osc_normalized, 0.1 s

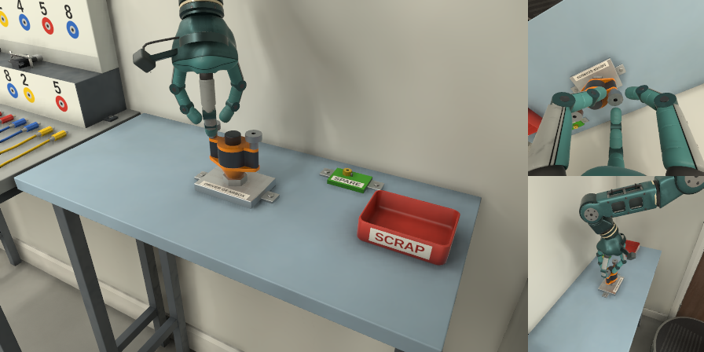R 471 273 118, 10 10 -99, 67 73 14, 33, tips 0 -25 152, 22 12 152, -21 12 152. Base. Camera 54 -204 393, 64 56 -52, 66 -76 -1

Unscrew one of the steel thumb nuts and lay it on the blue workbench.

[0.000, 0.000, 0.000, -0.002, 0.007, -0.353, 0.55, 0.000, 0.000, 0.000, 0.000, 0.000, 0.000, 0.000, 0.000, 0.000, 0.000, 0.000, 0.000]
